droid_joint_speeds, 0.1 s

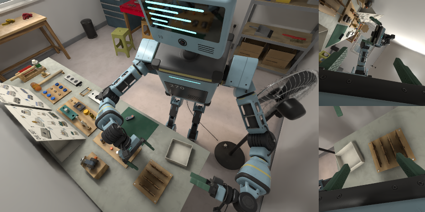R joints 87 33 -58 91 -88 75 -17, 551 -73 181, 4 64 -77, 92 -33 -22, 110. L joints 68 38 -39 71 142 -78 -154, 553 173 208, -6 -100 2, 37 0 93, 110. Torso joints 441. Base. Camera 701 126 902, -53 -28 -80, -39 92 -7

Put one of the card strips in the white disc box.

[0.27, -0.21, -0.55, -0.14, -0.11, -0.12, -0.08, 0.00, 0.00, 0.00, 0.00, 0.00, 0.00, 0.00, 0.00, 0.00, 0.000, 0.000, 0.000, 0.00]
